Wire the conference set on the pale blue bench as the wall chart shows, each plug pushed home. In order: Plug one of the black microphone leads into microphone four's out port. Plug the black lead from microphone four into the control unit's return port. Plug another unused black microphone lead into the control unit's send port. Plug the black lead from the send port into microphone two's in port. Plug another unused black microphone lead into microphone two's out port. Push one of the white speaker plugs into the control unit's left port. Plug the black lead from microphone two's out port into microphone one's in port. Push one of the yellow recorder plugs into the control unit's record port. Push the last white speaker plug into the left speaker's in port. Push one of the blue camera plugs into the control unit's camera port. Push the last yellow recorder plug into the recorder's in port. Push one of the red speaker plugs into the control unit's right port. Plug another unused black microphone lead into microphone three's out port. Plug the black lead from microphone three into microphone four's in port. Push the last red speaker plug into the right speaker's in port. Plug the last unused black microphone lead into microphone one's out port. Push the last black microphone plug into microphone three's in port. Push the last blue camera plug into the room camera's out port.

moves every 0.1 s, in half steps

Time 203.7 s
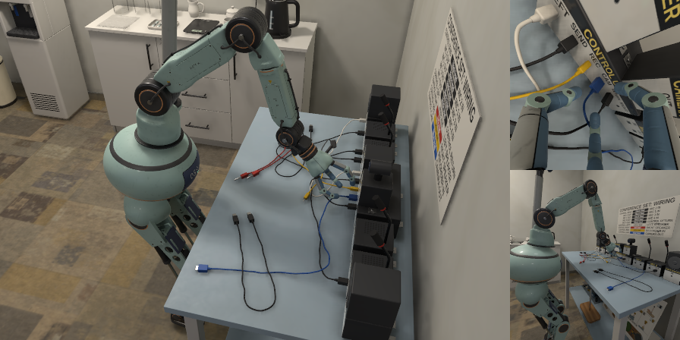C539 R572737525568567471501460408052t500469646i533519648m472516647e495615551

R487494512499536498500
R488494511499536498500
R489496513499536498500
R492496513498538497500
R490496514498540497500
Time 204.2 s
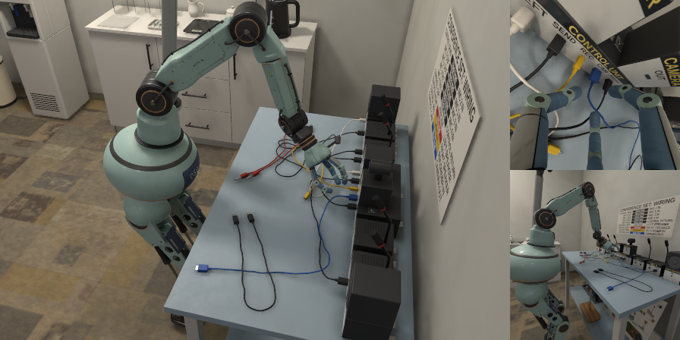C539 R569736528556566450469460413046t500469646i528516647m473515647e497615561

R490496514498542497500
R492496513496544498500
R490498514496546498500
R492498516496550498500
R493498517496552498500
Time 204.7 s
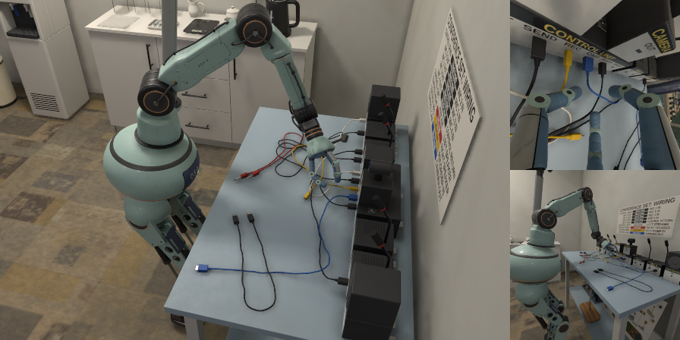C539 R565735532532563429436460435046t500469646i528516647m473515647e501620570

R491498519496554498500
R491500519496554498500
R493500517497554500500
R493500517496554501500
R491502519494554499500
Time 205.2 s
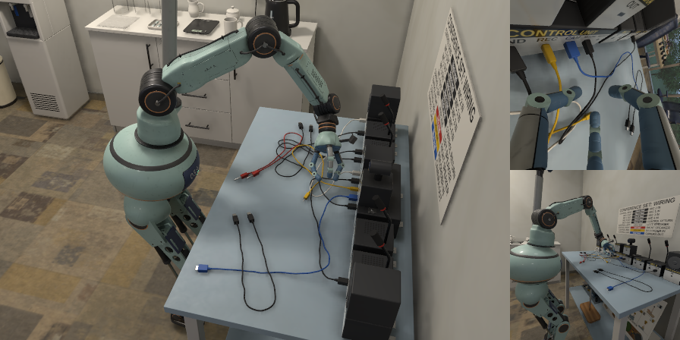C539 R562735537494561421412459475046t500469646i528516647m473515647e507632576

R490504520494554499500
R488504518496552501500
R489506515496546501500
R488510514496536501500
R487514509498526501500
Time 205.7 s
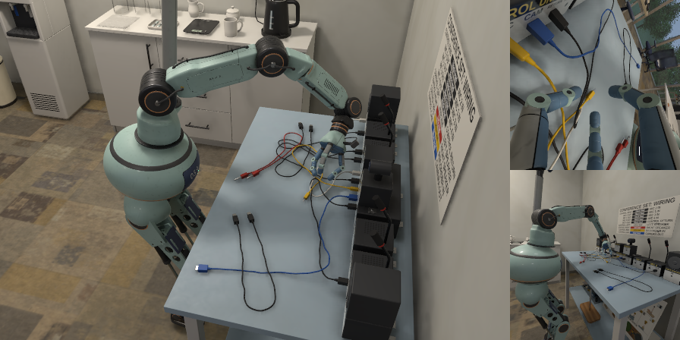C539 R558736542460558429410459517046t500469646i528516647m473515647e513648577

R486516505498516501500
R490516500498508501500
R493516497500504500500
R496510498
R497504500
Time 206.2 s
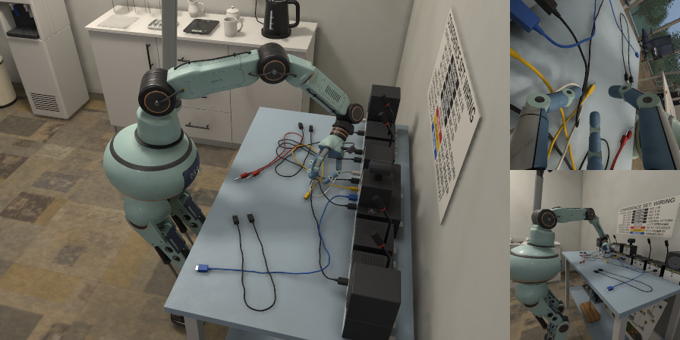C539 R555740543454558433412459525046t500469646i528516647m473515647e514652576

R499502498
hold
hold
hold
R500492500
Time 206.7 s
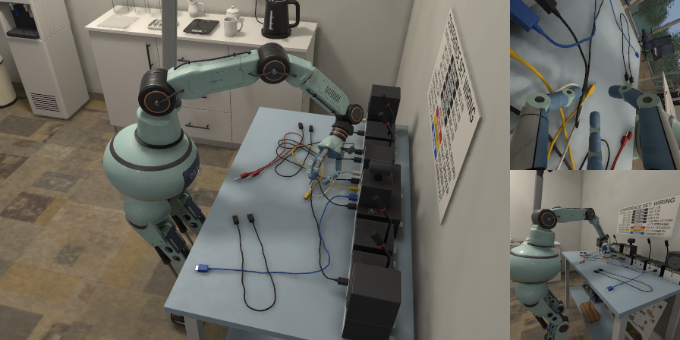C539 R555740542454558433412459525046t500469646i528516647m473515647e514652576

R500482500
R494480499
R488484497
R481488491
R477494489
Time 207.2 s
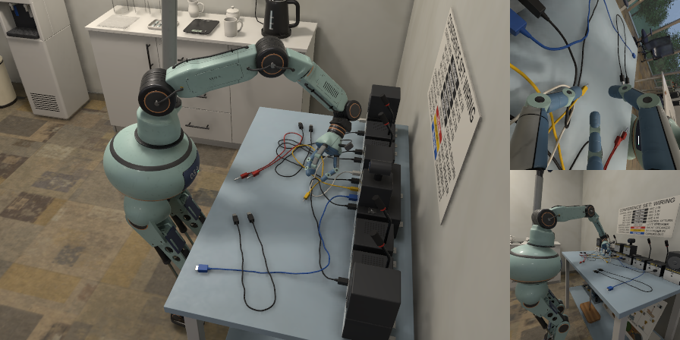C539 R552736541454558432412459525046t500469646i528516647m473515647e513647575

R480498492
R484500494
hold
R497500500
hold
R500500500
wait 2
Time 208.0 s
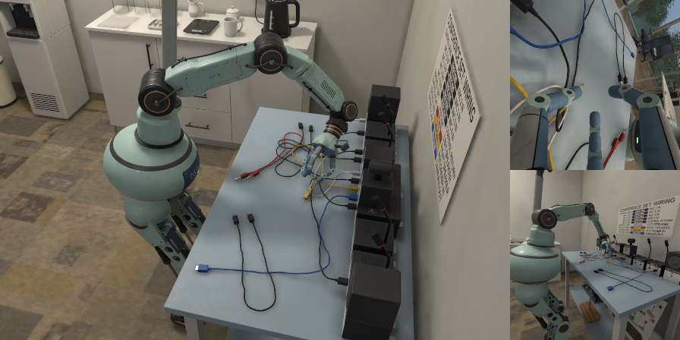C539 R549736540454558433412459525046t500469646i528516647m473515647e512643574

R494510492500498500500t500501500i497498499m503498499
R490520483500496500500t500505499i491495497m508495497
R486532478500492500500t500504501i495497500m505497500
R484540477500490500500t500504501i497498501
R488544484500490500500t500503500i498499501m502499501
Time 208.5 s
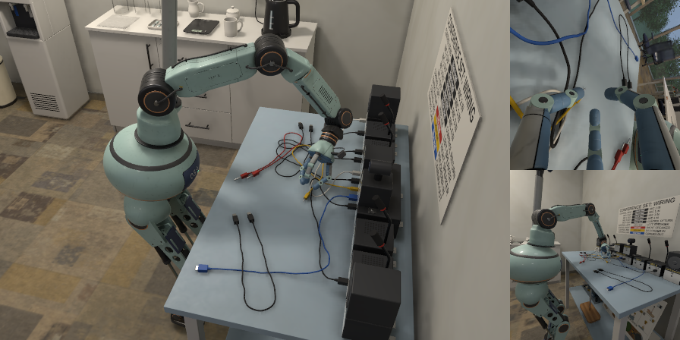C539 R546743536457557430411459520035t500473647i522513646m478512646e512644573

R495542493499492498500t500505500i496498500m504498500
R500534500t500506500i495497500m504498500
R500526500500498500500i496498500m504498500
R500516500t500502499i497499499m502499499
R498510501t500507497i491495496m509495496
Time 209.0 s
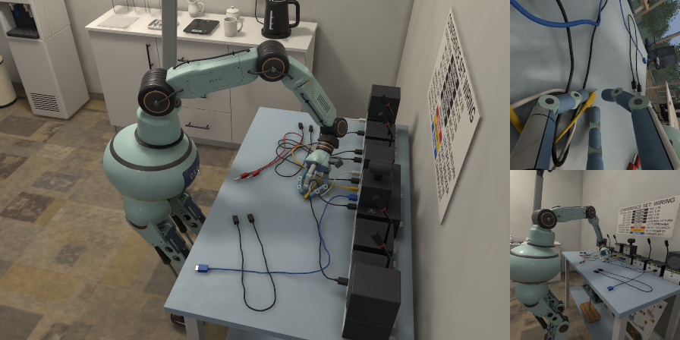C539 R546751535460557428410459517023t500480646i517510647m483510646e514649573

R497504502t500503499i496498499m503498499
R495502503t500507498i492495496m508496497
R495500503t500508497i491495495m509495495
R495502503t500507497i493496496m508495496
Rt500503499i498499500m503497498
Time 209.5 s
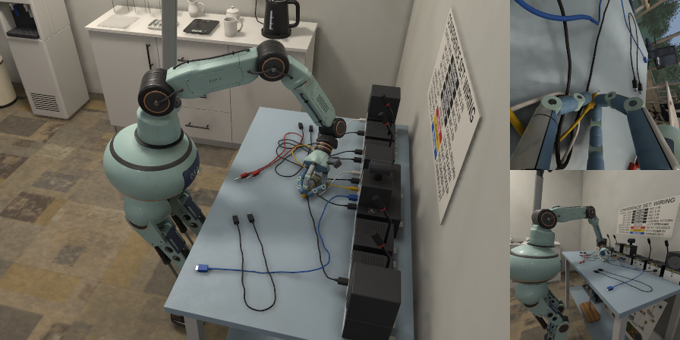C539 R545752535460557428410459517006t500486644i506503641m491508643e514649574

R500504500t500501500i503502503m500497500
R500506500t500500501i505503504m499498501
R500508500i505503503m498498501
R500510500t500499501m499498501
R499512498t500500501i501500500m501497499
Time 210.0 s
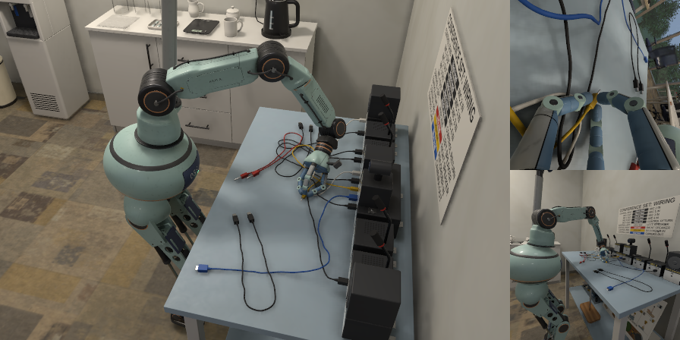C539 R545752535460557428410459517011t500488644i511506645m488509645e514650574

R497512500t500504499i494496497m507493496
R497512500t500508496i487492492m514489491
Rt500510495i486492491m516488490
Rm515487490
hold
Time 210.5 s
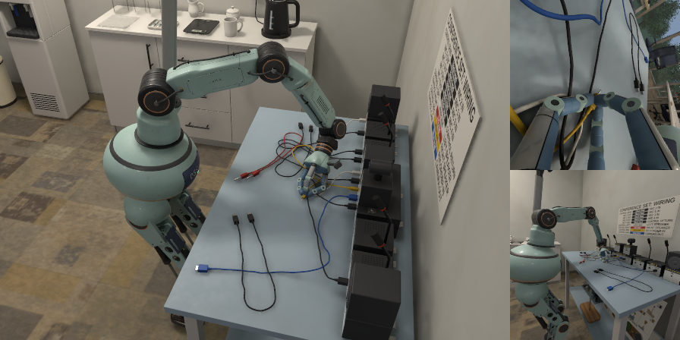C539 R545753535461557428410460517004t500490643i506503642m490510645e514650574

hold
R492504496
R490498490t500508496i491495494m514488491
R487490482t500507497i492496496m513488492
R486480473t500507497i494497496m512489492
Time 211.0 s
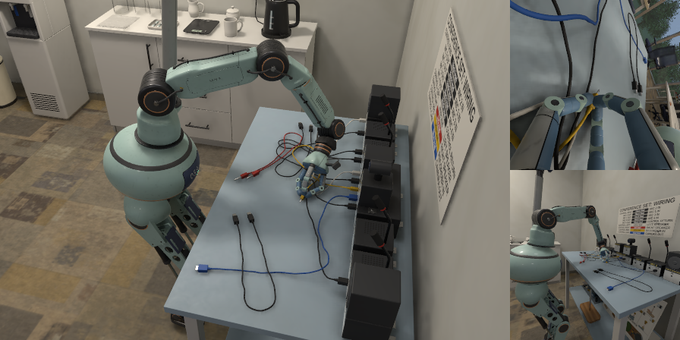C539 R543751533460557428410459517003t500489644i504502641m490510645e514648572

R483468470t500503499i499500500m507492496
R482462468500498500500t500505498i498499500m508492495
R480456465500490500500t500509496i494497497m512489492
R482452468500480500500m513489491
R495450486498468501500t500510495i493497496
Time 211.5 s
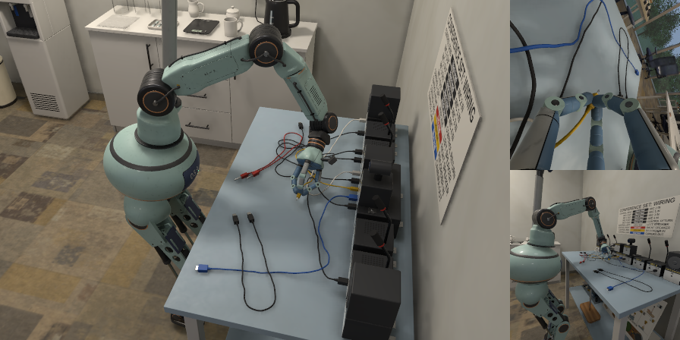C539 R539740524469557424409459507003t500489645i504501642m490509645e509634568

R508452504498460501500
R521458519498452501500
R527464527498446501500
R528470532497444500500
R527474530497444500500
